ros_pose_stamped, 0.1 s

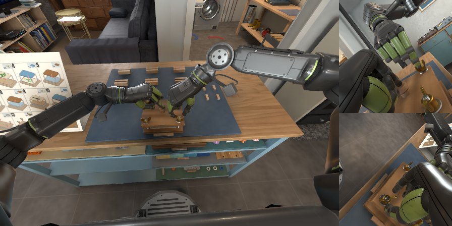R 391 -60 107, 1 1 -100, -21 98 1, 13, tips 16 27 125, 15 67 125, 7 44 74, -10 40 66, -21 39 59. L 438 4 101, 0 -72 -70, 1 70 -72, 0, tips 21 -44 81, 17 -51 125, 7 -44 74, -10 -41 66, -22 -39 59. Base. Head -4 51. Camera 97 -5 481, 63 -4 -78, -7 -100 0
right_pose: {position: {x: 0.3915, y: -0.0601, z: 0.1068}, orientation: {x: -0.104, y: 0.995, z: 0.005, w: 0.005}}
right_gripper: {position: 0.0132}
right_thumb: {thumb_x: 0.0155, thumb_y: 0.0274, thumb_z: 0.1246}
right_index: {index_x: 0.0146, index_y: 0.0672, index_z: 0.1254}
right_middle: {middle_x: 0.0067, middle_y: 0.0439, middle_z: 0.0741}
right_ring: {ring_x: -0.0098, ring_y: 0.0405, ring_z: 0.0660}
right_little: {little_x: -0.0210, little_y: 0.0391, little_z: 0.0592}
left_pose: {position: {x: 0.4375, y: 0.0043, z: 0.1013}, orientation: {x: -0.004, y: -0.921, z: 0.389, w: 0.001}}
left_gripper: {position: 0.0000}
left_thumb: {thumb_x: 0.0209, thumb_y: -0.0437, thumb_z: 0.0806}
left_index: {index_x: 0.0167, index_y: -0.0506, index_z: 0.1252}
left_middle: {middle_x: 0.0066, middle_y: -0.0440, middle_z: 0.0744}
left_ring: {ring_x: -0.0100, ring_y: -0.0406, ring_z: 0.0660}
left_little: {little_x: -0.0223, little_y: -0.0385, little_z: 0.0594}
base: {forward: 0.0000, left: 0.0000, turn_left: 0.000}
head: {pan: -0.067, tilt: 0.891}

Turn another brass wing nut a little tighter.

right_pose: {position: {x: 0.3940, y: -0.0597, z: 0.1151}, orientation: {x: -0.165, y: 0.986, z: 0.005, w: 0.002}}
right_gripper: {position: 0.0069}
right_thumb: {thumb_x: 0.0150, thumb_y: 0.0339, thumb_z: 0.1236}
right_index: {index_x: 0.0152, index_y: 0.0611, index_z: 0.1244}
right_middle: {middle_x: 0.0066, middle_y: 0.0438, middle_z: 0.0735}
right_ring: {ring_x: -0.0098, ring_y: 0.0404, ring_z: 0.0661}
right_little: {little_x: -0.0215, little_y: 0.0391, little_z: 0.0586}
left_pose: {position: {x: 0.4375, y: 0.0035, z: 0.0925}, orientation: {x: -0.003, y: -0.923, z: 0.385, w: 0.002}}
left_thumb: {thumb_x: 0.0208, thumb_y: -0.0438, thumb_z: 0.0807}
left_index: {index_x: 0.0169, index_y: -0.0478, index_z: 0.1240}
left_middle: {middle_x: 0.0066, middle_y: -0.0440, middle_z: 0.0743}
left_ring: {ring_x: -0.0100, ring_y: -0.0406, ring_z: 0.0659}
left_little: {little_x: -0.0224, little_y: -0.0383, little_z: 0.0593}
base: {forward: 0.0000, left: -0.0001, turn_left: 0.000}
